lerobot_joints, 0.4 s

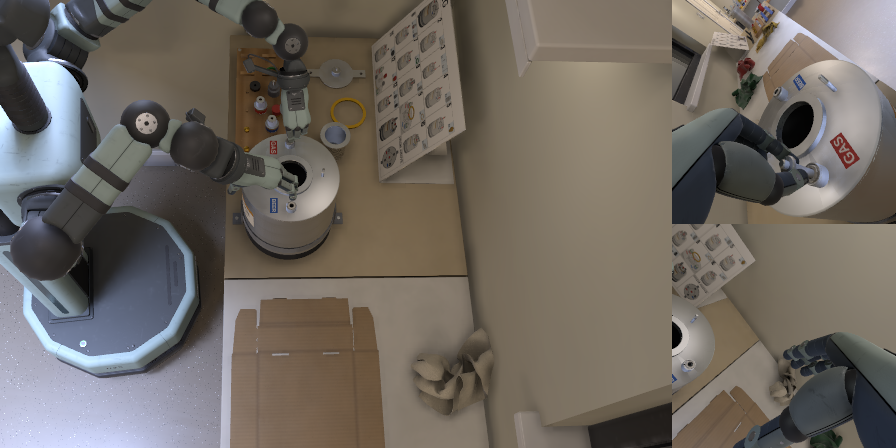R joints 170 30 52 90 76 -36 -38, 453 -216 1227, 0 0 -100, 100 0 0, 81, tips 13 -10 103, 18 89 104, 3 90 105, -11 90 102. L joints 125 19 62 76 32 -48 -91, 535 1 1026, 1 -5 -100, -4 100 -5, 0, tips 13 -31 104, 13 -48 105, 5 -38 53, -8 -36 47. Torso joints 655. Base. Camera 412 -730 2264, 14 38 -91, 99 -14 9
{"right_j1.pos": 169.7, "right_j2.pos": 29.7, "right_j3.pos": 51.8, "right_j4.pos": 90.2, "right_j5.pos": 76.2, "right_j6.pos": -35.9, "right_j7.pos": -37.6, "right_grip.pos": 100, "right_thumb_x.pos": 12.5, "right_thumb_y.pos": -10.3, "right_thumb_z.pos": 103.3, "right_index_x.pos": 17.8, "right_index_y.pos": 89.0, "right_index_z.pos": 104.3, "right_middle_x.pos": 3.3, "right_middle_y.pos": 89.6, "right_middle_z.pos": 105.3, "right_ring_x.pos": -10.5, "right_ring_y.pos": 89.9, "right_ring_z.pos": 102.2, "left_j1.pos": 124.6, "left_j2.pos": 18.5, "left_j3.pos": 61.9, "left_j4.pos": 75.9, "left_j5.pos": 32.1, "left_j6.pos": -48.5, "left_j7.pos": -90.6, "left_grip.pos": 0, "left_thumb_x.pos": 13.0, "left_thumb_y.pos": -30.6, "left_thumb_z.pos": 104.0, "left_index_x.pos": 13.4, "left_index_y.pos": -47.7, "left_index_z.pos": 105.4, "left_middle_x.pos": 5.2, "left_middle_y.pos": -38.2, "left_middle_z.pos": 52.6, "left_ring_x.pos": -8.4, "left_ring_y.pos": -35.8, "left_ring_z.pos": 46.8, "t1.pos": 654.6, "forward.pos": 0.0, "left.pos": 0.0, "turn_left.pos": 0.0}

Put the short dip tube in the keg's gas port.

{"right_j1.pos": 169.7, "right_j2.pos": 29.7, "right_j3.pos": 51.8, "right_j4.pos": 90.3, "right_j5.pos": 76.2, "right_j6.pos": -35.9, "right_j7.pos": -37.6, "right_grip.pos": 100, "right_thumb_x.pos": 12.5, "right_thumb_y.pos": -10.3, "right_thumb_z.pos": 103.3, "right_index_x.pos": 17.8, "right_index_y.pos": 89.0, "right_index_z.pos": 104.3, "right_middle_x.pos": 3.3, "right_middle_y.pos": 89.6, "right_middle_z.pos": 105.3, "right_ring_x.pos": -10.6, "right_ring_y.pos": 89.9, "right_ring_z.pos": 102.2, "left_j1.pos": 123.8, "left_j2.pos": 18.9, "left_j3.pos": 61.7, "left_j4.pos": 76.9, "left_j5.pos": 31.5, "left_j6.pos": -47.2, "left_j7.pos": -90.8, "left_grip.pos": 0, "left_thumb_x.pos": 13.7, "left_thumb_y.pos": -36.7, "left_thumb_z.pos": 101.4, "left_index_x.pos": 14.4, "left_index_y.pos": -41.5, "left_index_z.pos": 103.2, "left_middle_x.pos": 5.2, "left_middle_y.pos": -38.2, "left_middle_z.pos": 52.5, "left_ring_x.pos": -8.4, "left_ring_y.pos": -35.8, "left_ring_z.pos": 46.8, "t1.pos": 654.6, "forward.pos": 0.1, "left.pos": 0.2, "turn_left.pos": 0.0}
